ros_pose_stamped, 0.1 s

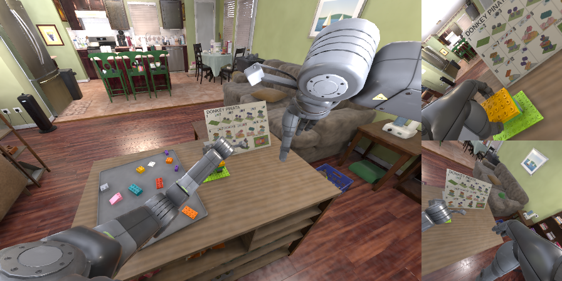R 437 6 427, 0 0 -100, 100 0 0, 96, tips 15 -12 123, 21 106 124, 4 106 125, -13 107 122, -28 104 102. L 611 278 106, 8 9 -99, -71 -70 -12, 57, tips 15 -11 124, 24 -82 125, 6 -82 125, -10 -43 56, -22 -42 51. Base. Camera 73 38 661, 73 35 -59, 43 -90 0
right_pose: {position: {x: 0.4371, y: 0.0065, z: 0.4269}, orientation: {x: -0.707, y: -0.707, z: 0.001, w: 0.000}}
right_gripper: {position: 0.0960}
right_thumb: {thumb_x: 0.0149, thumb_y: -0.0120, thumb_z: 0.1231}
right_index: {index_x: 0.0211, index_y: 0.1056, index_z: 0.1242}
right_middle: {middle_x: 0.0039, middle_y: 0.1063, middle_z: 0.1253}
right_ring: {ring_x: -0.0125, ring_y: 0.1067, ring_z: 0.1216}
right_little: {little_x: -0.0282, little_y: 0.1043, little_z: 0.1022}
left_pose: {position: {x: 0.6108, y: 0.2779, z: 0.1059}, orientation: {x: -0.920, y: 0.386, z: -0.021, w: 0.057}}
left_gripper: {position: 0.0566}
left_thumb: {thumb_x: 0.0151, thumb_y: -0.0105, thumb_z: 0.1245}
left_index: {index_x: 0.0237, index_y: -0.0820, index_z: 0.1254}
left_middle: {middle_x: 0.0063, middle_y: -0.0821, middle_z: 0.1252}
left_ring: {ring_x: -0.0100, ring_y: -0.0430, ring_z: 0.0558}
left_little: {little_x: -0.0218, little_y: -0.0417, little_z: 0.0507}
base: {forward: 0.0000, left: 0.0000, turn_left: 0.000}

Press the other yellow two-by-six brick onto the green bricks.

right_pose: {position: {x: 0.4371, y: 0.0066, z: 0.4269}, orientation: {x: -0.707, y: -0.707, z: 0.002, w: 0.000}}
left_pose: {position: {x: 0.6111, y: 0.2778, z: 0.1021}, orientation: {x: -0.921, y: 0.386, z: -0.020, w: 0.049}}
left_gripper: {position: 0.0416}
left_thumb: {thumb_x: 0.0192, thumb_y: -0.0576, thumb_z: 0.1096}
left_index: {index_x: 0.0216, index_y: -0.0556, index_z: 0.1204}
left_middle: {middle_x: 0.0056, middle_y: -0.0578, middle_z: 0.1183}
left_ring: {ring_x: -0.0101, ring_y: -0.0432, ring_z: 0.0557}
left_little: {little_x: -0.0214, little_y: -0.0417, little_z: 0.0507}
